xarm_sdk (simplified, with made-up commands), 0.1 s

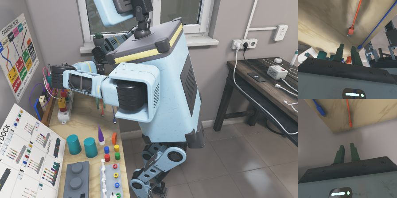R 552 -422 915, 33 -62 -71, 88 48 -1, 19. L 340 -10 868, -25 44 -86, -86 -51 0, 24. Base. Camera -177 796 1580, 23 -78 -58, -96 -29 2
right.set_servo_cartesian([551.9, -421.7, 914.5, -179.1, 44.6, 119.4])
right.set_gripper_position(147)
left.set_servo_cartesian([339.7, -10.2, 868.0, -179.7, 30.1, -59.5])
left.set_gripper_position(183)
base.move(0.0, 0.0, 0.0)

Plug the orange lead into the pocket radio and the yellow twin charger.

right.set_servo_cartesian([582.2, -441.4, 881.5, -179.4, 44.5, 119.5])
left.set_servo_cartesian([339.6, -10.3, 868.1, -179.7, 30.1, -59.5])
base.move(0.1, -0.1, 0.0)
